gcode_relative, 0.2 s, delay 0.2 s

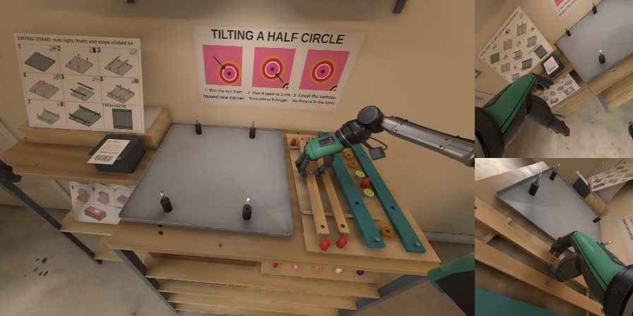R 469 -367 35, 0 0 -100, 34 94 0, 19, tips 16 31 123, 24 65 125, 6 65 125, -10 41 57, -22 41 52. L 398 323 218, 0 -1 -100, -93 37 0, 96, tips 15 12 123, 21 -106 124, 4 -106 125, -13 -107 122, -28 -104 102. Base. Head -15 38. Camera 121 -23 491, 70 -20 -68, -26 -97 2

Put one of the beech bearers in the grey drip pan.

T1 G91 G1 X5.2 Y10.8 Z37.2 A0.0 B0.0 C0.0 S4.1
T1 M100 (little) -0.4 0.8 -1.3
